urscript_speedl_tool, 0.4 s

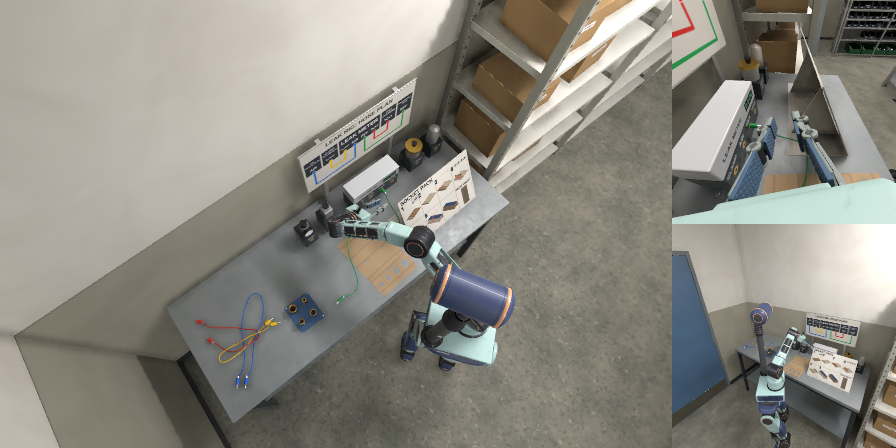R 101 1632 759, 67 48 56, 72 -24 -65, 28. Base. Camera 2737, -5 92 38, 100 6 0

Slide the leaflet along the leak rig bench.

speedl(in_tool([0.221, 0.051, 0.158, -0.16, -0.25, -0.19]), a=5)
rq_move(203)
set_base([0.000, 0.000, 0.000])
